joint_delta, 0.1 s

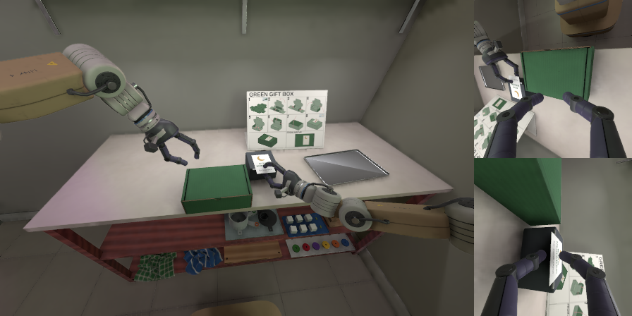R joints 57 50 -96 102 24 -18 72, 547 -173 876, 83 52 -23, 26 0 97, 20, tips 0 -19 146, 0 18 147. L joints 111 16 -106 59 -64 41 56, 516 102 991, 1 -50 -87, -1 87 -50, 30, tips 0 24 146, 0 -23 147. Torso joints 445. Base. Head -6 40. Camera 112 -10 1323, 76 -8 -65, -11 -99 0

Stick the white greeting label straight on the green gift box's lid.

R500500500500500500500492t500503500i500495500 Li500500500
